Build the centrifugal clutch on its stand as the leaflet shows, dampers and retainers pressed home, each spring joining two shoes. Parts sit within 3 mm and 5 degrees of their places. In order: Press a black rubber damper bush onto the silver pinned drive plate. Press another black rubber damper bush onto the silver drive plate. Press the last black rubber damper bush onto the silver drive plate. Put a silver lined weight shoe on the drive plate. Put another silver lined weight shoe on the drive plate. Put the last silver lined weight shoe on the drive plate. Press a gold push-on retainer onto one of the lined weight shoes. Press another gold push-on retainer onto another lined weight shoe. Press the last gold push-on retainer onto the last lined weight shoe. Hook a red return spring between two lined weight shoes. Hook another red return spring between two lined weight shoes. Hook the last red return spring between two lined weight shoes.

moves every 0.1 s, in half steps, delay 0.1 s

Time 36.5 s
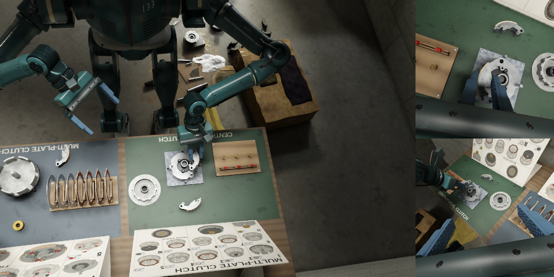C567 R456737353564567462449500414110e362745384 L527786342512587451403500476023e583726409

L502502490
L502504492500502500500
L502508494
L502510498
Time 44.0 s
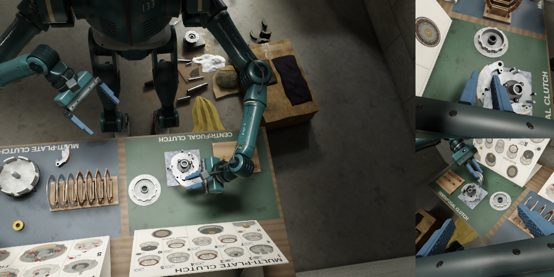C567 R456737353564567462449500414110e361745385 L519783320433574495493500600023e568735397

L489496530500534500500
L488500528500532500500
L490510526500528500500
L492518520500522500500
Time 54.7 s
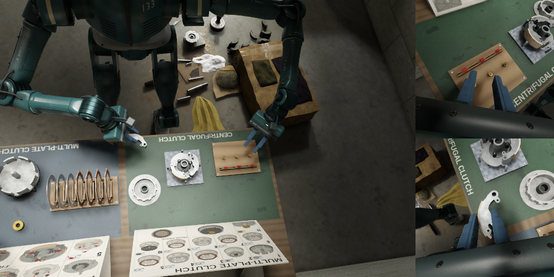C567 R477781357550587500501500400023e382758379 L574785353461576449420500560029e599724454

R556498483500462498500
R556498481500462498500
R554500479500464500500
R554500481498464500500
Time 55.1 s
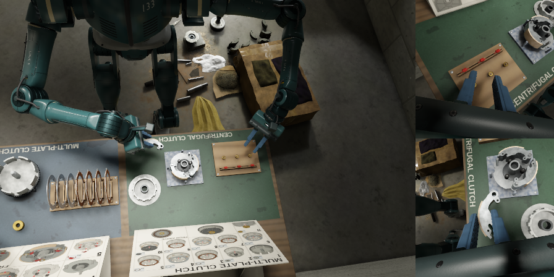C567 R489781353548587515529501404023e396755373 L574785353461576449420500560029e599724454

R556500481498464498500
R556500481500464498500
R554504479500464500500
R546516483500470500500
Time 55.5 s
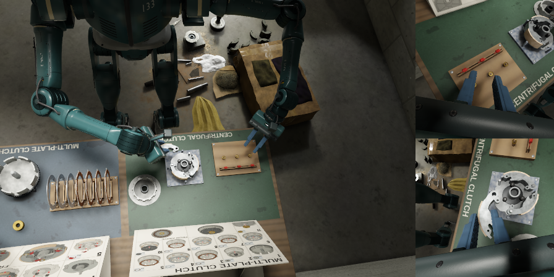C567 R501782349542586528555500416023e414750370 L574785353461576449420500560029e599724454

R536522487500478500500
R518516492498488500500
hold
hold
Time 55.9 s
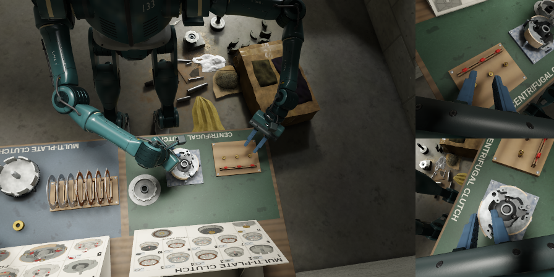C567 R509785346536587535569501427023e428745370 L574785353461576449420500560029e599724454

hold
R500500500
R504502502
R506506506
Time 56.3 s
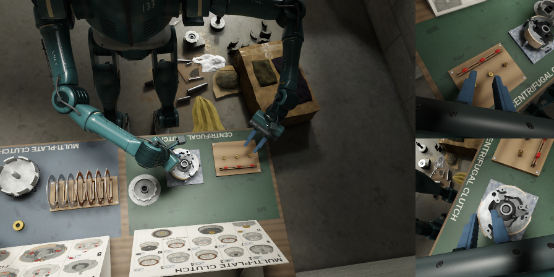C567 R509785346536587534569500427023e428745370 L574785353461576449420500560029e599724454

R506508506
R506506506
R506506504
R506508504
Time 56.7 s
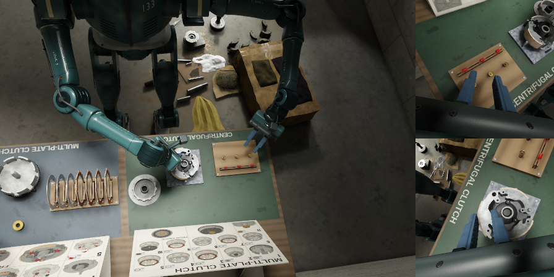C567 R511787348536587534569500427023e428745371 L574785353461576449420500560029e599724454

R504508504
R502510504
R502510502
R500510500
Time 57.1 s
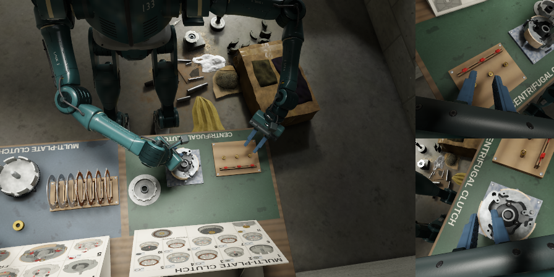C567 R511789348536587534569500427023e429746371 L574785353461576449420500560029e599724454

R500510500
R500510500
R500510500
R500510500
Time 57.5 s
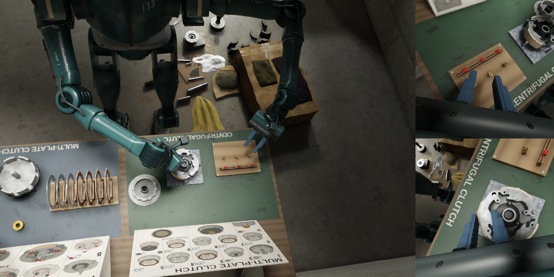C567 R511792348536587534569500427023e429747372 L574785353461576449420500560029e599724454

R500510500
R500510500500498500500
R500510500500496498500
R500512500500496500510
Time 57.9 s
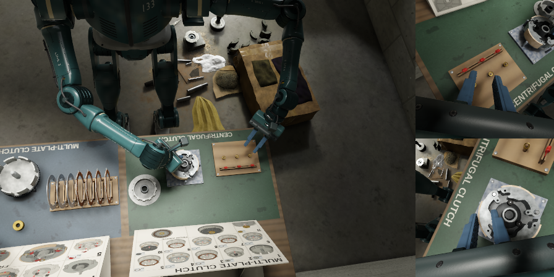C567 R512794348536587535570500428023e430748372 L574785353461576449420500560029e599724454

R498508500502498500506
hold
R500504498500500500500
hold
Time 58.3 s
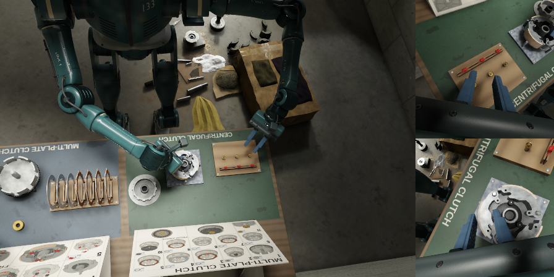C567 R512795348536586535571500429029e431748373 L574785353461576449420500560029e599724454

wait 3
R498474500 L508510500502490500495
R498444500 L514522500502478498500
R494424500500502500500 L514528500502472498500
R486418500500506500500 L514530500502472500500
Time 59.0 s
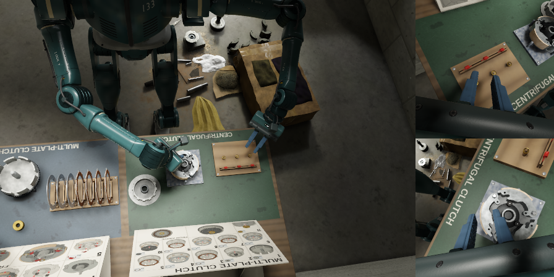C567 R511789348536587535570500429029e430746372 L576788353465577446416500554024e599724455

R476420502502510498500 L510534496500478500500
R462426505504514496500e450496487 L506534492500486500500
R444432507504522496500e430510491 L502522494
R430440507504528494500
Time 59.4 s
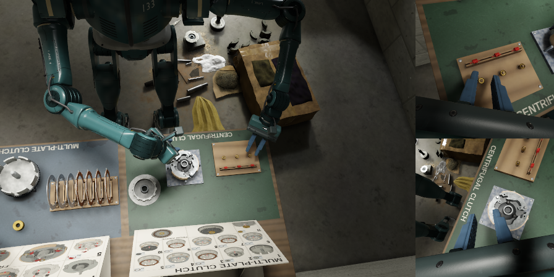C567 R506772349539586533565500424029e421742368 L578795352475577442408499539024e599725454

R422452509506532492500
R420466511506534492500
R418478511506534494500
R416482511506532492500
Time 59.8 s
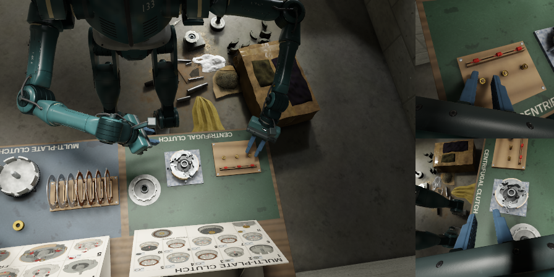C567 R490761351551582525545499411029e400746369 L578796352475578442408499539024e599726454

R416484509504532492500
R418484509502534492500
R420486511502534492500
R422492511502530492500
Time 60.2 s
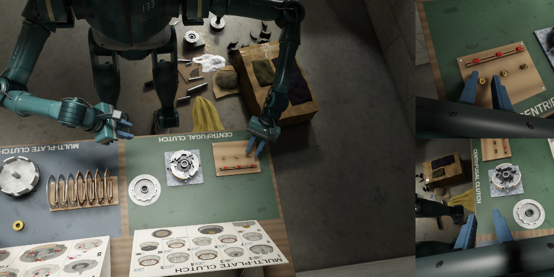C567 R471757353561578512520499402029e378750376 L578796352475578442408499539024e599726454

R438506507502524494500
R460516505502516496500
R480512502500508498500
hold
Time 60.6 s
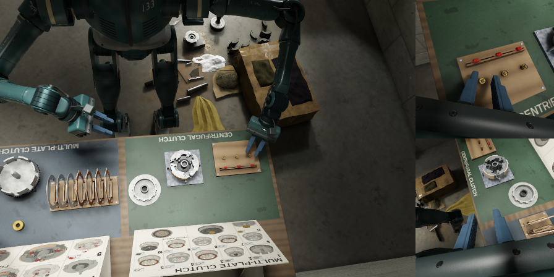C567 R457757354567575501501500400029e363752387 L578796352475578442408499539024e599726454

hold
hold
L498510494500498500500
L496518490
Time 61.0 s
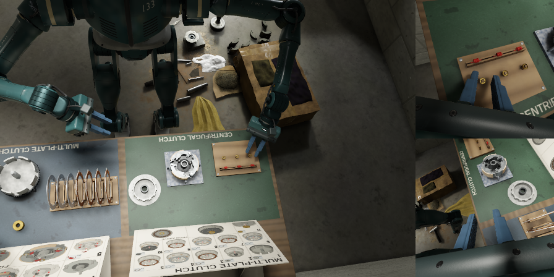C567 R457758354567575500500500400029e362752388 L578796352475578442408499538024e599726454

L498522494
L502518498
L500510500
hold
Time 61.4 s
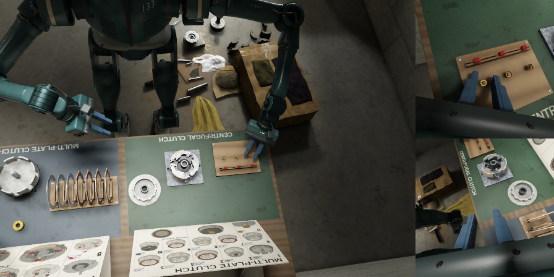C567 R457758354567575500500500400029e362752388 L578800351476578442407499538024e599727452

L500500500
L500500500500500498476
hold
hold
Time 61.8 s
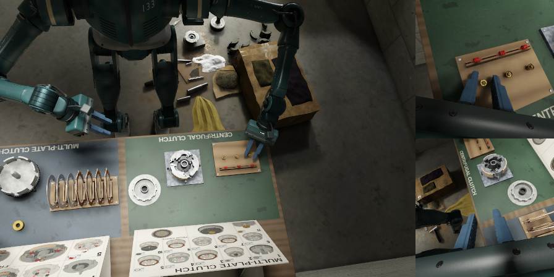C567 R457758354567575500500500400029e362752388 L578800351476578442407500538018e599728452

hold
hold
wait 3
L498472500
L490446500
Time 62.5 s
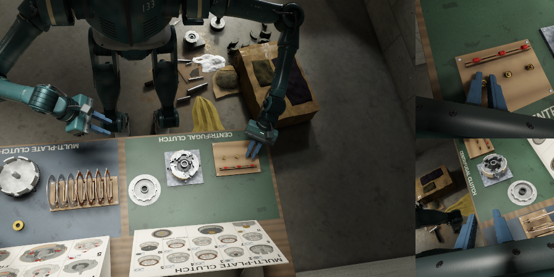C567 R457758354567575500500500400029e362752388 L578800351476578442407500538011e599728452

L462442499
L434456497
L414472496500500502500
L402486498e497504470
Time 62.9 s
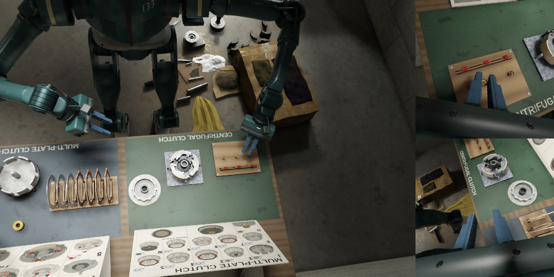C567 R457758355567575500500500400029e362752388 L570789350477578442407501538011e599725453

L400492498e495504460
L400494496500502500500
L400496498
L400494498
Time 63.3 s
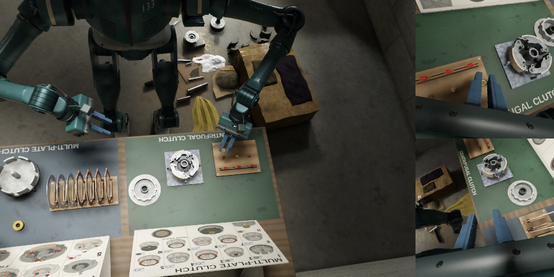C567 R457758354567575500500500400029e362752388 L548787349476578442408500538011e598727445

L404496496
L412502498
L434512497
L458520499e485512466
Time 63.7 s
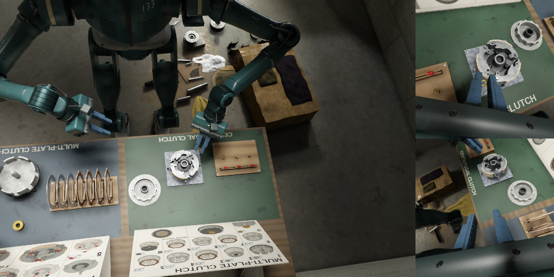C567 R457758354567575500500500400029e362752388 L527786349476578442408500538011e594732432

L480516500e492504482
L494504500e498502496
hold
hold
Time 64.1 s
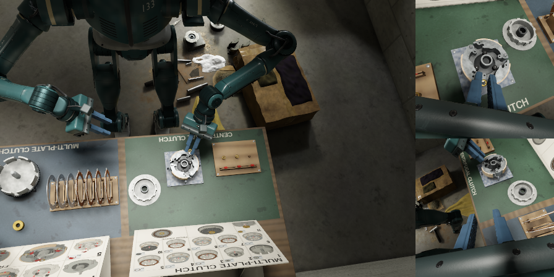C567 R457758354567575500500500400029e362752388 L521789348476577441408500538011e592734428

L500506494
L498514490
L498514494
L500510498
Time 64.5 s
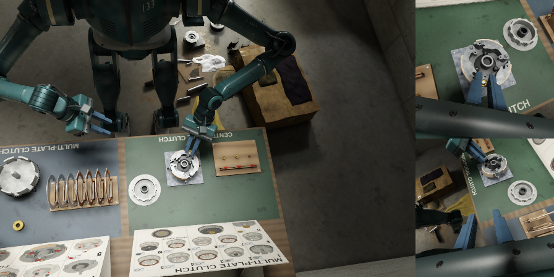C567 R457758354567575500500500400029e362752388 L521790347476578442408500538011e591735427

L500508500
L500508500
L500506500
hold
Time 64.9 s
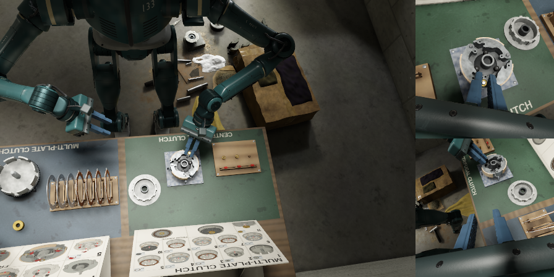C567 R457758354567575500500500400029e362752388 L521792347476577441408500538011e591736426

hold
L500508500
L500516500
L500524500502500500500
L502532500
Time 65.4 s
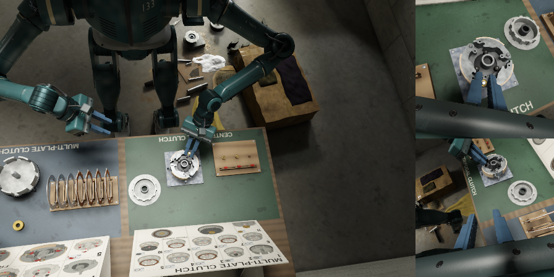C567 R457757355567575500500500400029e362752388 L521793347476577441408500538011e591736427

hold
L502530500
L500520500
L500508500
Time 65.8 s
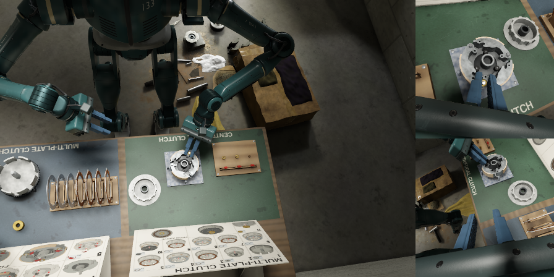C567 R457758355567575500500500400029e362752388 L521793347475576440408500539011e591737427

L500502500
L500496500
hold
hold
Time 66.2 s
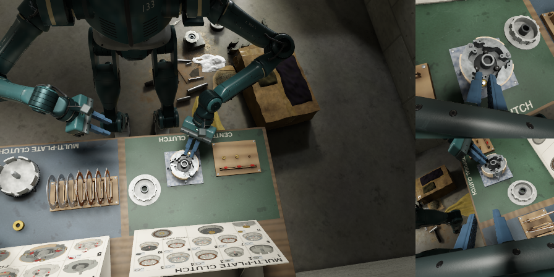C567 R457758354567575500500500400029e362752388 L521793347476578442408500538011e591736426

L500498500
L500500500500500500510
L500500500500500500507
hold
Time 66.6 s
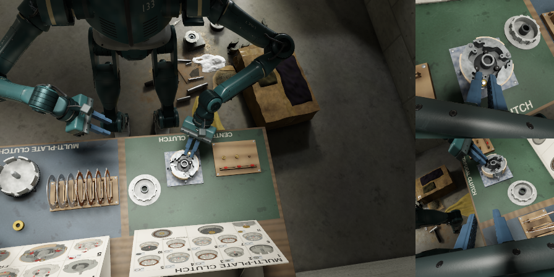C567 R457758354567575500500500400029e362752388 L521793347476578442408500538015e591736426

hold
hold
hold
L512476502500498500506
L528454504500494500500
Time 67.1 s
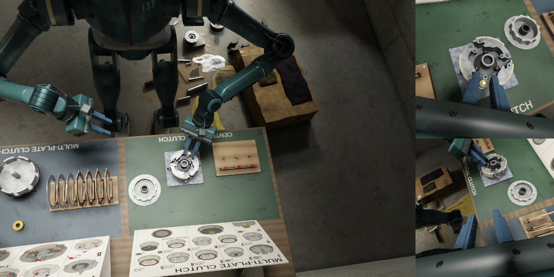C567 R457758354567575500500500400029e362752388 L521792347476578442408500538018e591736426

L558464509498490500500
L588488512498484500500
L602502512498482502500
L600508510498482502500
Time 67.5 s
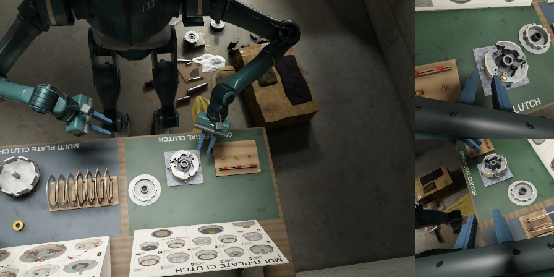C567 R457758354567575500500500400029e362752388 L536786349481577439404500529024e595731436

L584518507500484500500
L562530499500488500500
L536540493
L516542490500496500500e498506488
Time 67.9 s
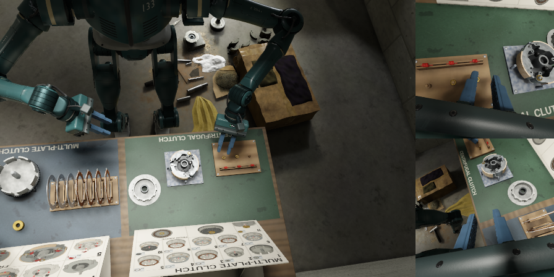C567 R457758354567575500500500400029e362752388 L553791350487577437402499519024e598729446

L504528492
hold
hold
hold
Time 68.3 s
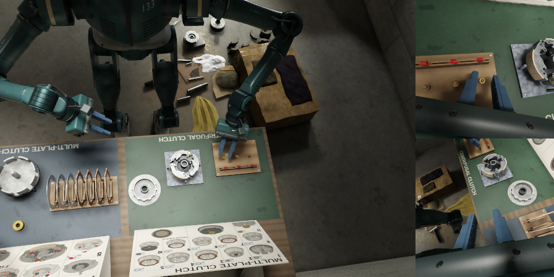C567 R457758354567575500500500400029e362752388 L554796349488577437402499518024e598730445

L500510494
L500518490
L500520492500502500500
L500516496
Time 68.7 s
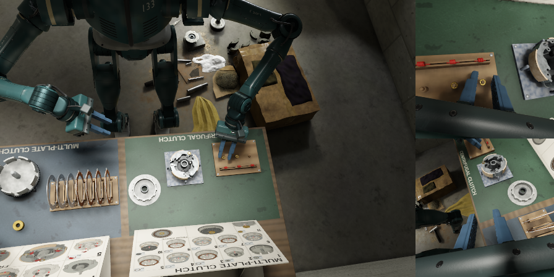C567 R457758354567575500500500400029e362752388 L554798347488577437402499518024e597731443

L500510500
L500504500
hold
L500500500500500500476
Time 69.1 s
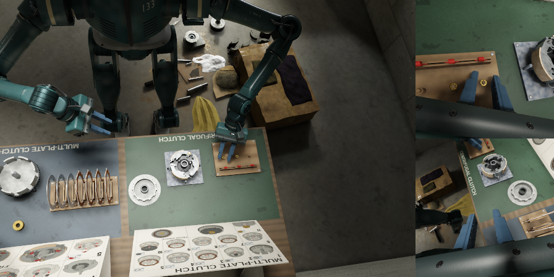C567 R457758354567575500500500400029e362752388 L553800347487577437402499519024e597732442

hold
hold
hold
hold
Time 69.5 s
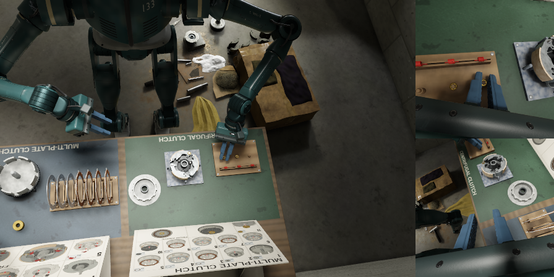C567 R457758354567575500500500400029e362752388 L554800347487577437402499519011e597732442

hold
L498472498
L490446496
L468442485
L445452471
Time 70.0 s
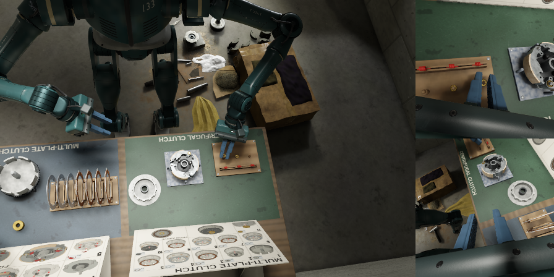C567 R457758355567575500500500400029e362752388 L552793346488577437402500519011e597730443

L427468461
L417482457e473514420
L417492457
L423498459
